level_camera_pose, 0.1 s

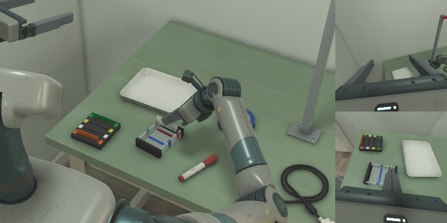R 20 1085 1216, -55 74 40, 58 0 81, 0. L -277 707 1195, 63 19 76, 77 0 -64, 128. Camera 1148, 1 66 76, 100 -2 0
R505771554445574540558500581000 L431677549563519576577500436128

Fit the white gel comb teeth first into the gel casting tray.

R505774554446574540559499581000
